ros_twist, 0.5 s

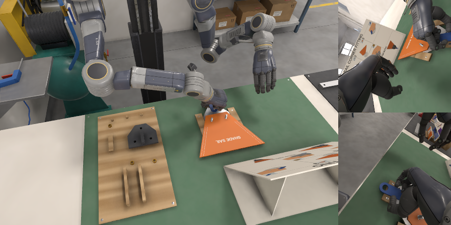R 368 204 1, -20 -2 -98, 0 100 -2, 14, tips 16 27 107, 18 66 108, 6 45 63, -10 42 56, -22 41 51. L 400 377 96, 33 18 -93, -83 52 -20, 30, tips 15 -24 125, 21 -69 126, 4 -69 125, -12 -70 122, -27 -72 109. Base. Camera 909 -79 699, -61 11 -78, 22 98 -3

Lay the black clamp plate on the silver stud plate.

right_twist: {linear: {x: -0.001, y: 0.001, z: -0.002}, angular: {x: 0.00, y: 0.00, z: 0.00}}
right_gripper: {position: 0.025}
right_thumb: {thumb_x: 0.000, thumb_y: -0.012, thumb_z: -0.001}
right_index: {index_x: -0.001, index_y: 0.016, index_z: 0.000}
right_middle: {middle_x: 0.000, middle_y: 0.000, middle_z: 0.015}
right_ring: {ring_x: 0.000, ring_y: -0.003, ring_z: 0.015}
right_little: {little_x: 0.000, little_y: -0.003, little_z: 0.012}
left_twist: {linear: {x: 0.000, y: 0.000, z: 0.000}, angular: {x: 0.00, y: 0.00, z: 0.00}}
left_gripper: {position: 0.030}
left_thumb: {thumb_x: 0.000, thumb_y: 0.000, thumb_z: 0.000}
left_index: {index_x: 0.000, index_y: 0.000, index_z: 0.000}
left_middle: {middle_x: 0.000, middle_y: 0.000, middle_z: 0.000}
left_ring: {ring_x: 0.000, ring_y: 0.000, ring_z: 0.000}
left_little: {little_x: 0.000, little_y: 0.000, little_z: 0.000}
cmd_vel: {linear: {x: 0.000, y: 0.000}, angular: {z: 0.000}}
